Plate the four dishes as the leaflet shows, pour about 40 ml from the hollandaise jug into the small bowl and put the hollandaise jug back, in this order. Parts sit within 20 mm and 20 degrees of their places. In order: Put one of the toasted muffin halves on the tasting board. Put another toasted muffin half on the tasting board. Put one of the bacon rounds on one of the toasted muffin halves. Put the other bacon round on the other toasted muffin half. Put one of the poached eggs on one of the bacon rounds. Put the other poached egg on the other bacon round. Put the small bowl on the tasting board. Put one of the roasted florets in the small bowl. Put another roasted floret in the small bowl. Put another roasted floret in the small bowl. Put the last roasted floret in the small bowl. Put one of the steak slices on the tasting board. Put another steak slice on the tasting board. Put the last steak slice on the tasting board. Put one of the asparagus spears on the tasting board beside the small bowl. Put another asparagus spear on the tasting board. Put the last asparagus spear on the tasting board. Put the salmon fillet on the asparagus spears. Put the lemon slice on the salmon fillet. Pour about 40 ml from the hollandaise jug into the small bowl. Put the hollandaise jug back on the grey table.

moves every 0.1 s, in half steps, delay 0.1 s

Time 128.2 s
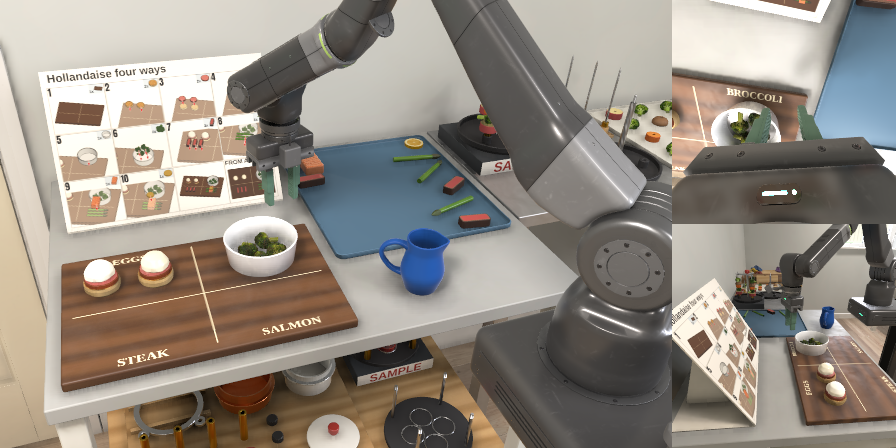C534 R480651502500600500579500561036e526531447

R540498570502436501500
R537498567500438500500
R533498561500438500500
R529498562502436501500
R524498573501438503500
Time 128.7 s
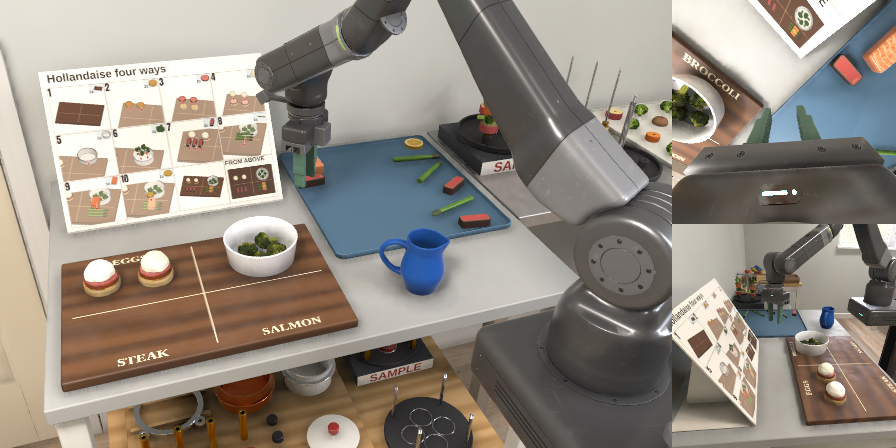C534 R490650520499600500532500595035e531534458

R520498586499442502497
R509500586500440500497
R498504576502438501497
R492514563502444501500
R493524553500456500500
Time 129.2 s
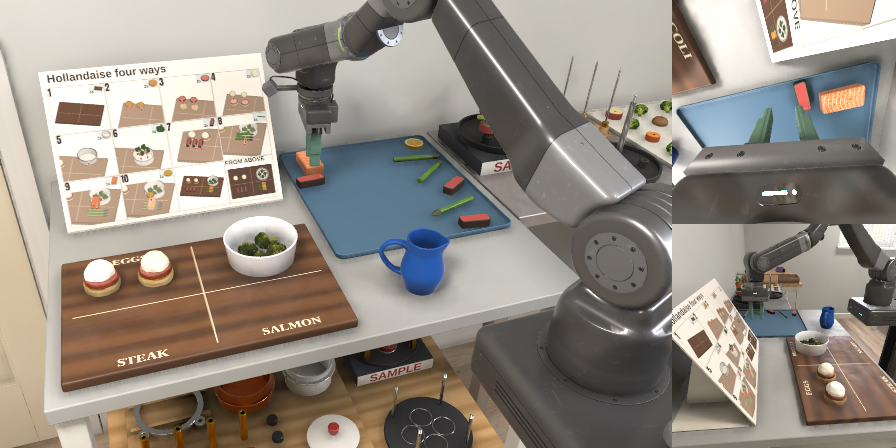C534 R492651542498600499475500597032e532545470

R496536535500476500500
R499540519502492501500
R499526508
R501510503
hold
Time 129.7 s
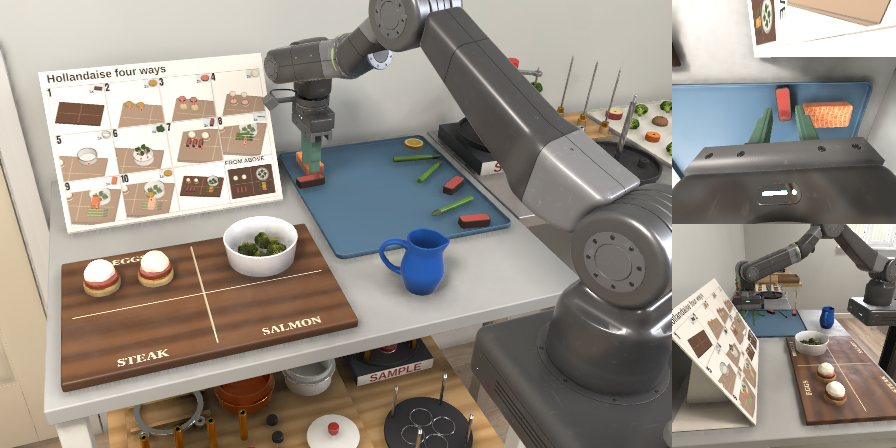C534 R491660549498600499460500592032e530557477

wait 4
R503498497
R505498498
hold
hold
hold
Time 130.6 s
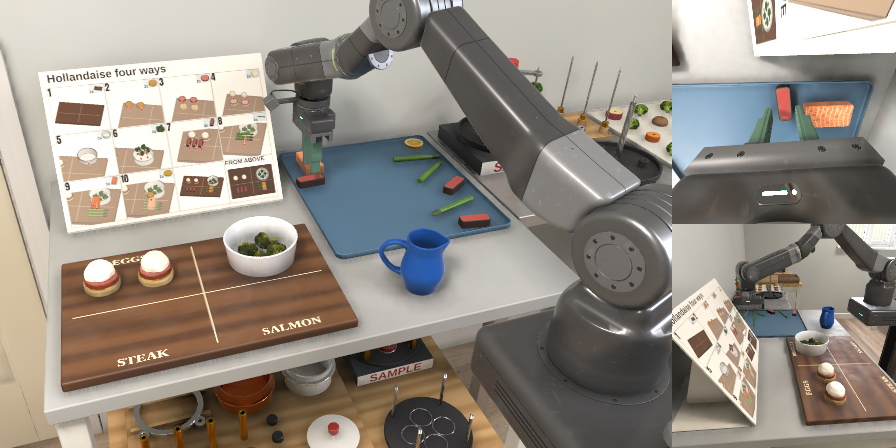C534 R491660549498600499460500592032e530557477

R500520500499498502500
R502542501499498502497
R503544499500498500500
R503528499
R501514498
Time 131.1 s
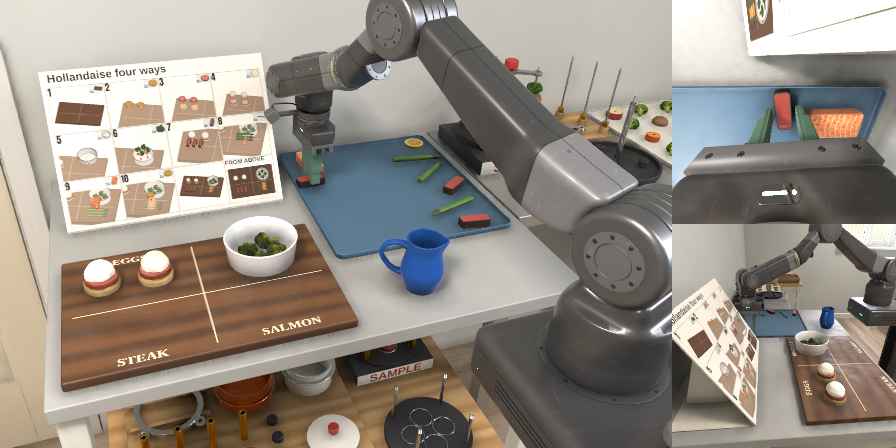C534 R491667549498600499459500591031e530561478

R503504499500500500497
hold
hold
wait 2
R501498498500500500497
R501498498500500500496
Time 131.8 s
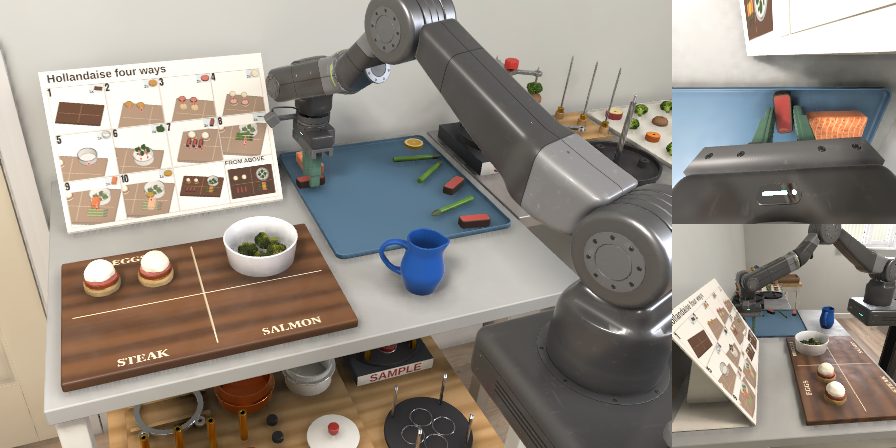C534 R491669549498600499459500591026e529563479

R503498499
hold
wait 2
R501488498
R501478498
R503466499
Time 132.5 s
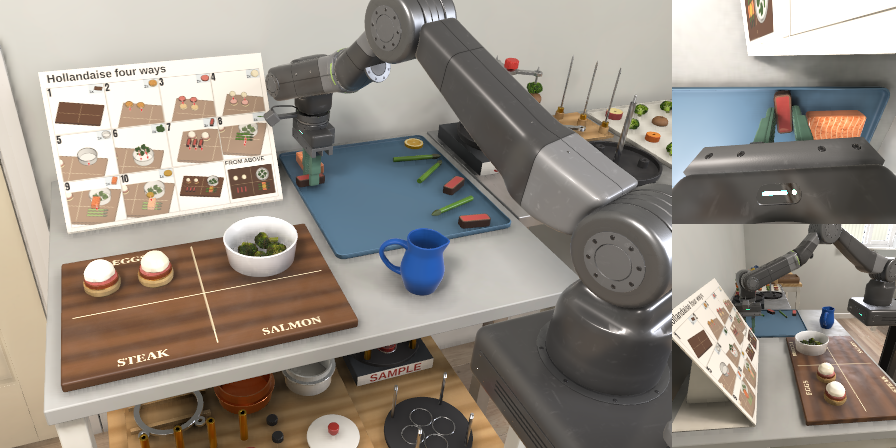C534 R491667549498600499459500591023e529562479

R503464499
R503474499
hold
R503498499
hold
R503494499
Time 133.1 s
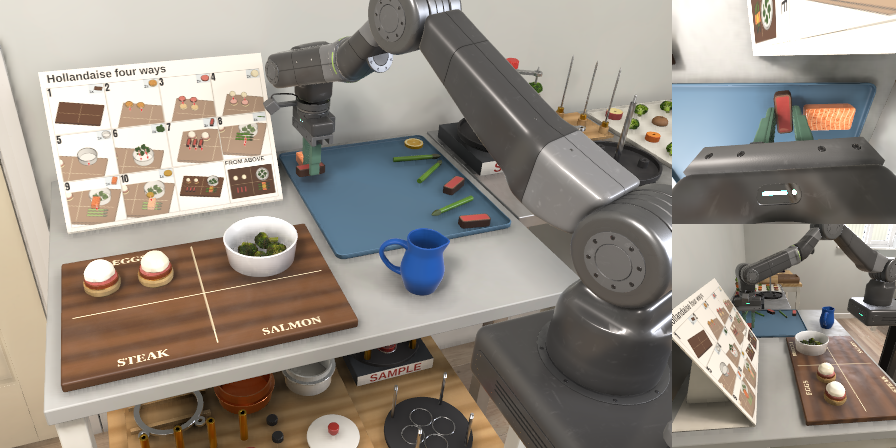C534 R491662549498600499459500591023e530559477

R502478494
R502458488
R507448470500506500500
R509450452500514500500
R510464431500524500500
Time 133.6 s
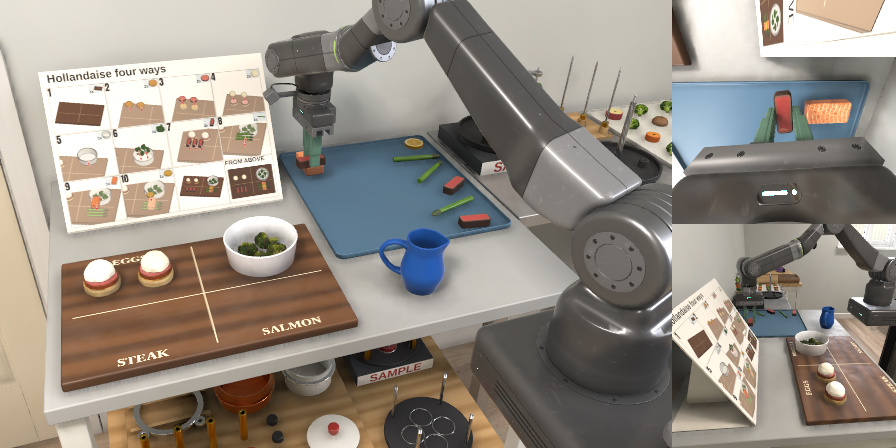C534 R492655546498600499461500592023e532552474

R509482418500532500500
R498494406500532500500
R485496401500528500500
R479496411500530500500
R476498427500532500500
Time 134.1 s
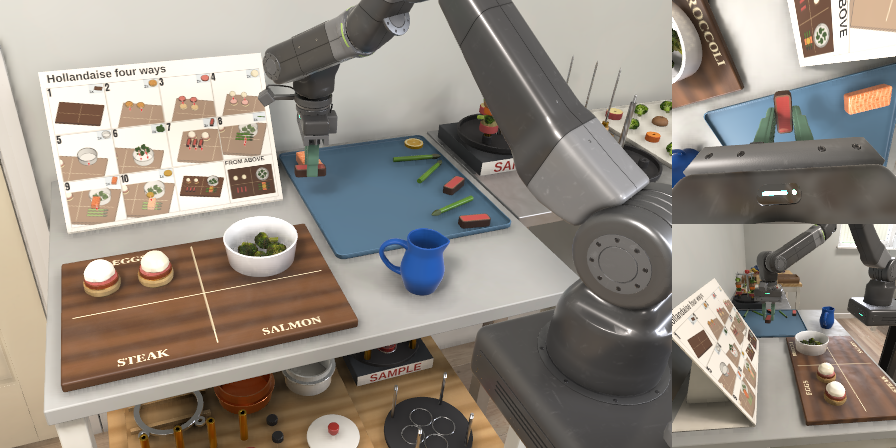C534 R491650524498600500486500599023e532536461

R471500434500534500500
R466498430497536501500
R457498420497536501500
R452498414500536500500
R449498411500538500500
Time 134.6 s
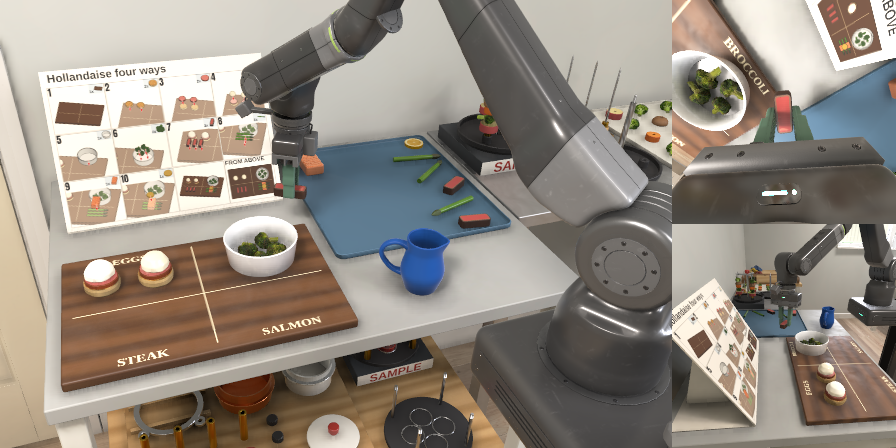C534 R482650504498600500519500598023e528531449

R449498411500538500500
R449498411500538500500
R449498411499536502500
R449498411499536502500
R449498411500538500500
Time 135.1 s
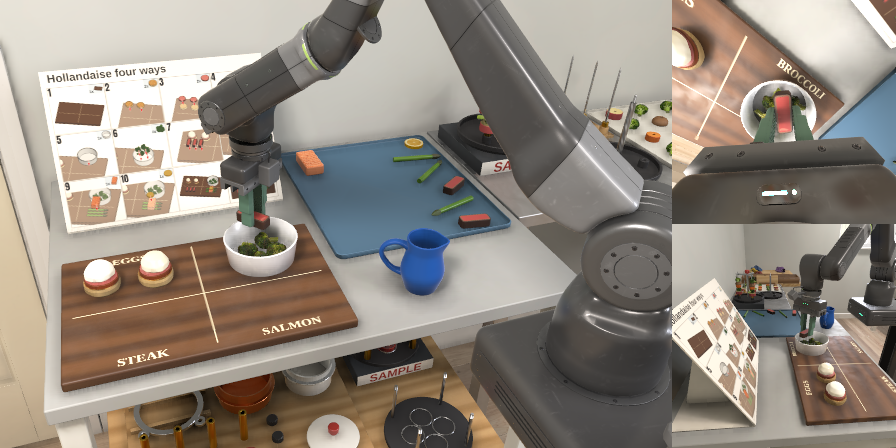C534 R467650479498600502551500586023e521529435

R449498413500538500500
R449498413499536502500
R454498417499536502500
R458500423500538500500
R466502436500538500500
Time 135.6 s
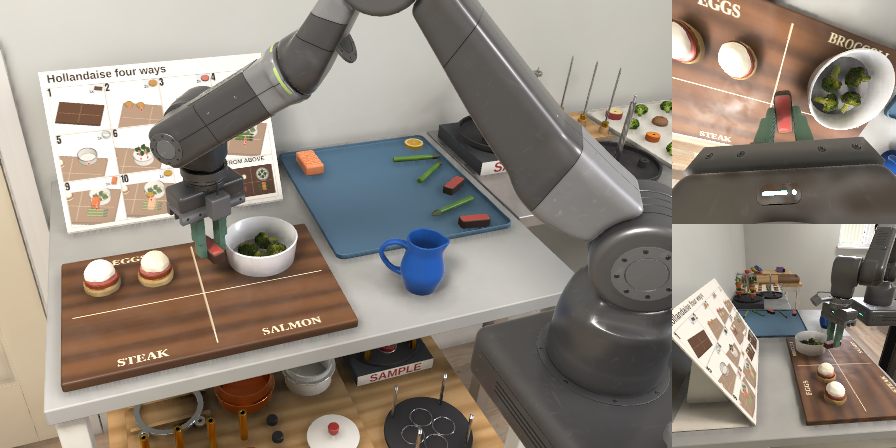C534 R453650456498600502578500563023e515530421

R470504449499536502500
R475508452499532502500
R474514450500526500500
R469532446500516500500
R469548444
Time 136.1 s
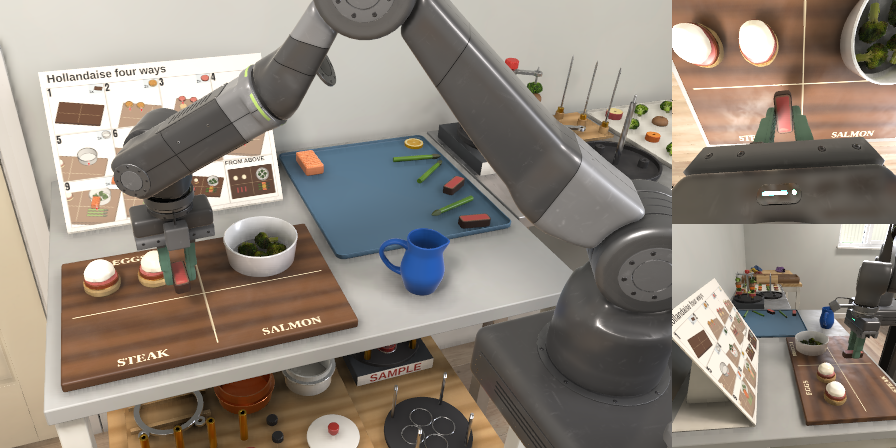C534 R444653441499600503594499535023e510534413

R480552461
R492544482
R498528495
R501514498
hold
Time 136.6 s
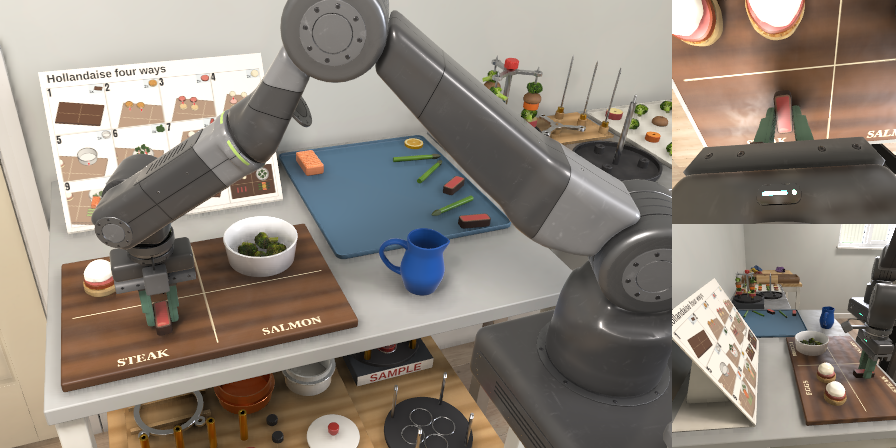C534 R439665432500600503594499533023e503542408

hold
hold
R502498501500500500507
hold
hold
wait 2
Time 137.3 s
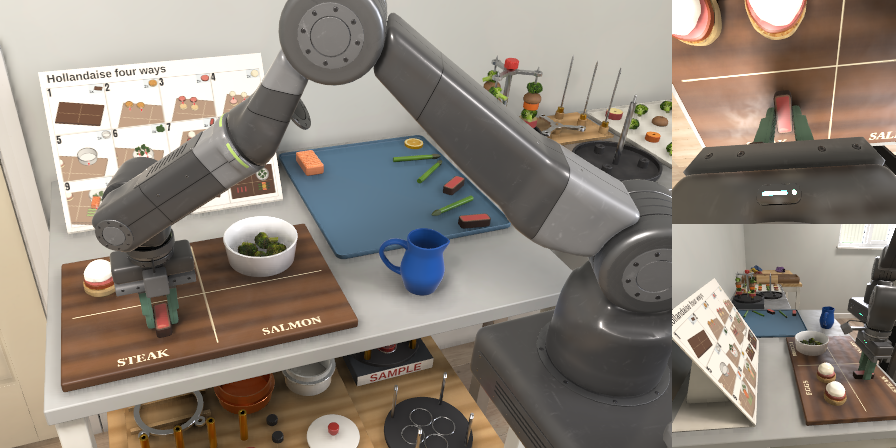C534 R439665432500600503594499533030e503543408

hold
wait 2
R503482499
R506464502
R518448515
R536442530
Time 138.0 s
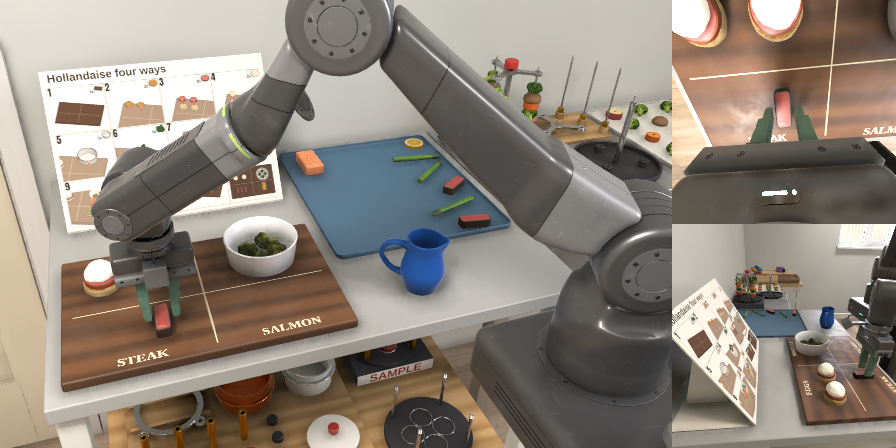C534 R439660433499600503594500533030e504540408

R555452548500506500500
R570470560500512500500
R578484567498518499500
R581490570498524499500
R581496570500524500500
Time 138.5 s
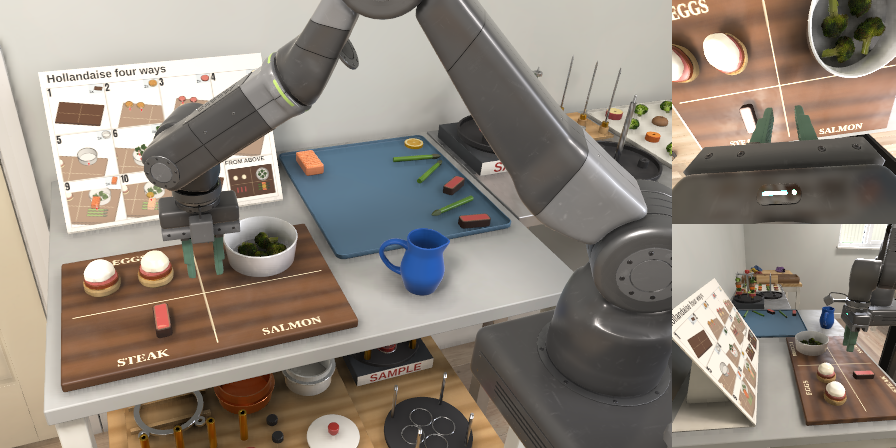C534 R456651448500600502597500523030e515529416

R583498571500520500500
R582498573500518500500
R584498573500518500500
R585498571501516498500
R583498571501516498500
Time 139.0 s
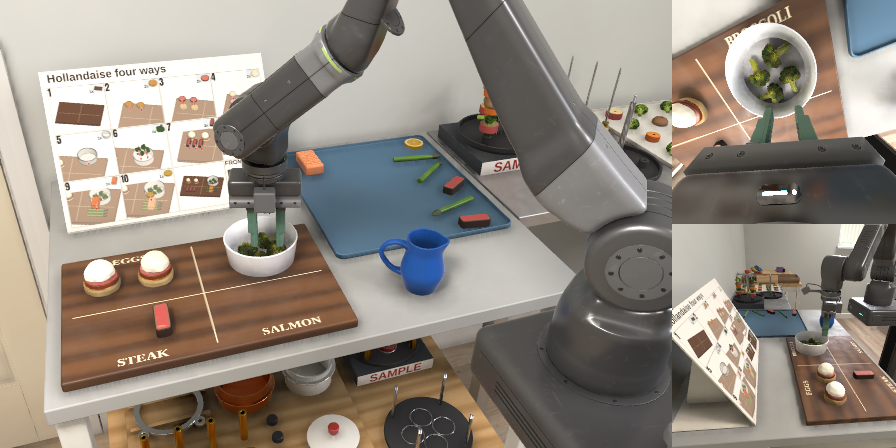C534 R478651468500600501600500504030e525522428

R583498571500518500500
R583498571500518500500
R583500571500516500500
R582498573500518500500
R582498573501518498500
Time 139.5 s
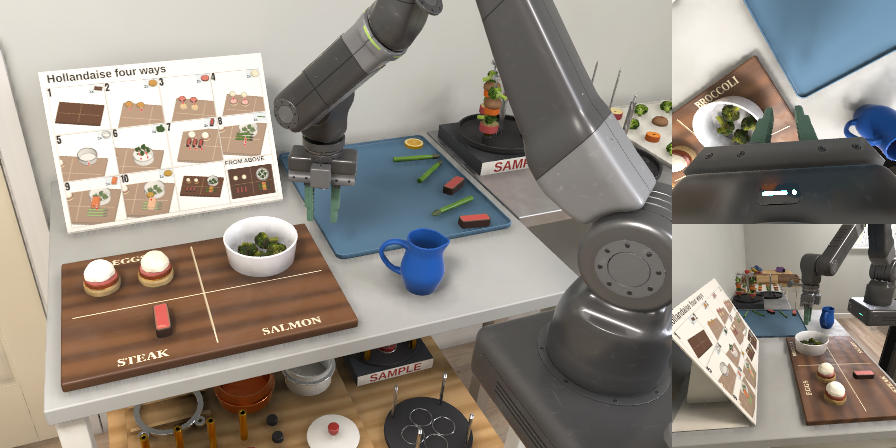C534 R500651487500600501599500488030e535520440

R585498571501518498500
R583498571500516500500
R583498571500516500500
R583498571500518500500
R583498571502518501500
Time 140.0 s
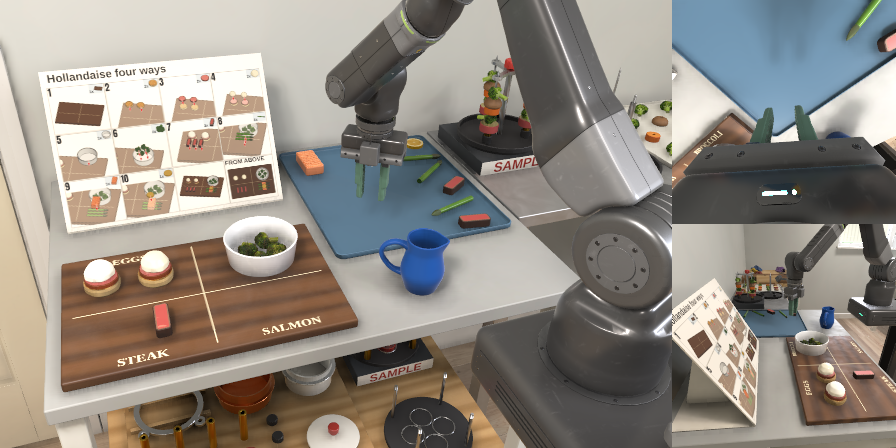C534 R523651508500600500596500472030e546520453

R583500571502518501500
R583500571501518498503
R583498571501516498500
R581498570500518500500
R578502567500524500500
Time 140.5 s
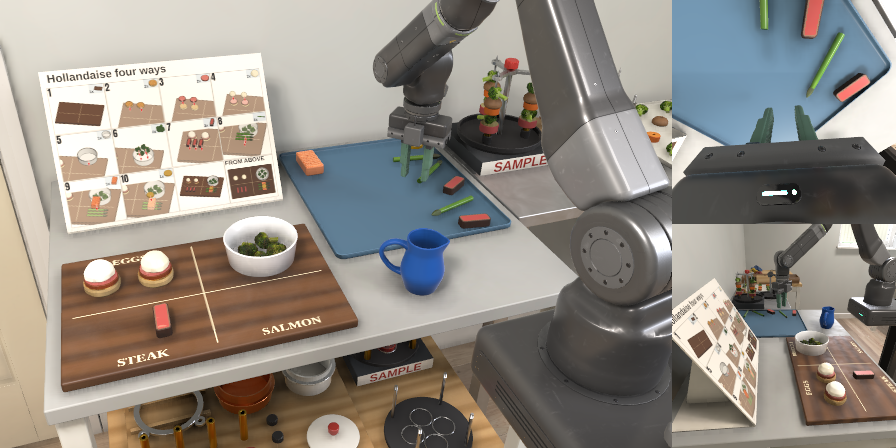C534 R545651527500600500590500456030e557523465

R576504566500528500500
R574512565500520500500
R571522562500510500500
R554534545
R533536527
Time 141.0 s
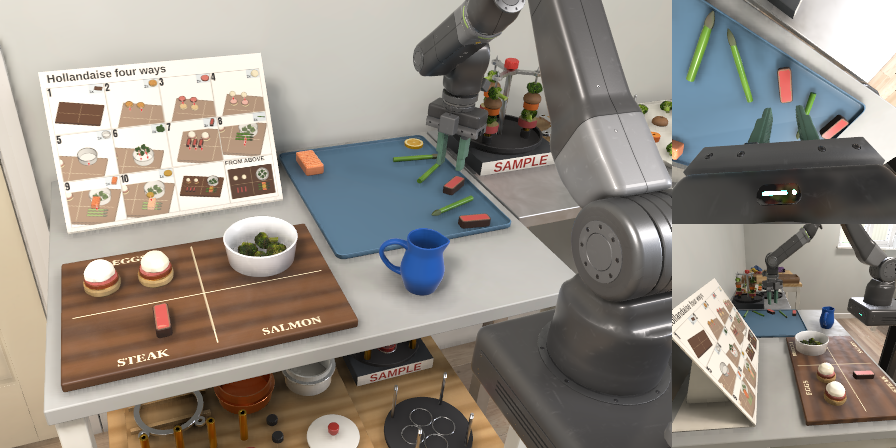C534 R565655545500600499581500441033e568531478

R513524511503500499500
R503508503
R501500498
R501500498
hold
hold
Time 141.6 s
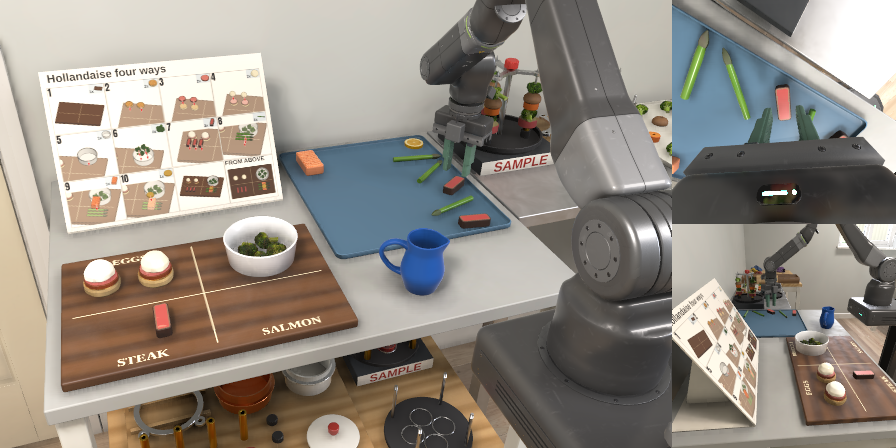C534 R568660548500600500581500441033e570535482

hold
hold
R499498497
hold
R499498497
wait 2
R501522498
R501542498500500500497
R500544500
